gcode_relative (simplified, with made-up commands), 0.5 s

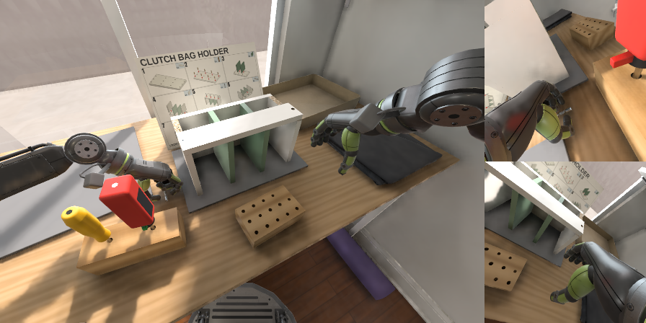R 391 -198 164, 0 0 -100, 94 34 0, 78, tips 15 0 125, 21 93 125, 4 93 125, -13 94 121, -28 95 107. L 377 220 2, -21 -9 -97, -45 90 1, 13, tips 17 -27 107, 17 -67 108, 6 -43 74, -10 -40 66, -22 -39 60. Base. Head 0 47. Camera 100 0 454, 68 0 -73, 0 -100 0

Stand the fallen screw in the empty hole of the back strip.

T1 G91 G1 X0.0 Y0.0 Z0.0 A0.0 B0.0 C0.0 S78.0
T2 G91 G1 X-0.1 Y-0.7 Z-4.9 A0.0 B0.0 C0.0 S12.9
